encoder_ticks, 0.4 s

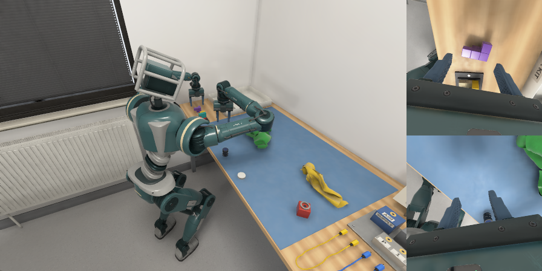R joints 99 41 -78 118 -76 102 44, 368 -134 145, 1 0 -100, 57 -82 1, 53. L joints 116 37 -123 84 -67 77 92, 526 237 74, -1 0 -100, 81 -59 -1, 80. Torso joints 264. Base. Camera -459 -746 777, 59 56 -59, 66 -75 -5
3179,2516,1160,3393,1187,3208,2552,53,3370,2473,648,3006,1283,2927,3093,80,264,0,0,2048

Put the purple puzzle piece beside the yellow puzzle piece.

3178,2513,1158,3389,1188,3210,2550,53,3362,2475,646,3011,1275,2914,3096,80,264,0,0,2048
